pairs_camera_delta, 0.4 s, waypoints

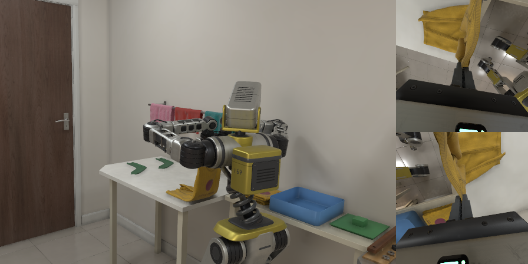R 116 147 1847, -16 95 28, -67 -31 67, 3. L 24 156 1758, -16 95 28, 67 31 -67, 3. Base. Camera 649, 4 -99 -16

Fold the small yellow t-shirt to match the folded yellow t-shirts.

R: position x=-1 y=+1 z=+1 rotation rx=+0.0 ry=+0.0 rz=+0.1 grip=-3 | L: position x=-1 y=+0 z=+1 rotation rx=+0.1 ry=+0.0 rz=+0.0 grip=-3 | base forward=+62 left=+0 turn_left=+0.0
